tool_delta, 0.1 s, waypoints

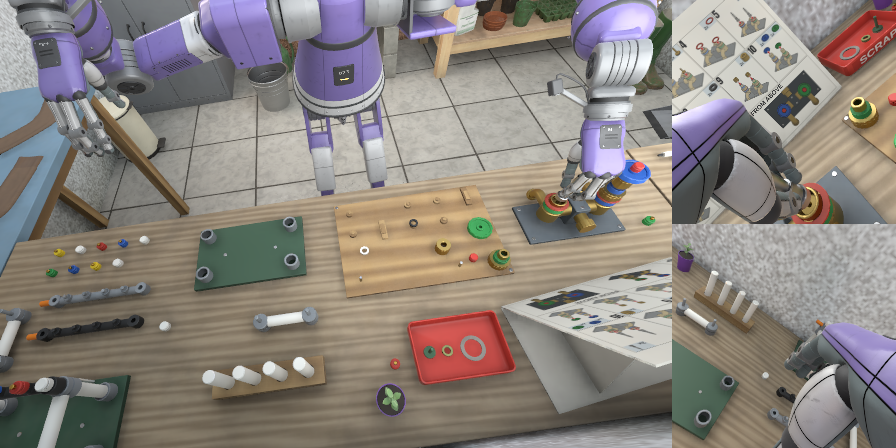R -424 346 442, 0 100 0, 14 0 -99, 96, tips 15 -12 123, 21 106 124, 4 106 125, -13 107 122. L 413 546 394, 0 100 -2, 4 2 100, 7, tips 15 -34 124, 24 -54 125, 6 -58 126, -10 -43 56. Base. Camera 663, -8 85 52, 100 9 0

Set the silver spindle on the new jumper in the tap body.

R500499500500500500500 L500500520500500500493t500493498i499504499m500505498r500500500 B500500500
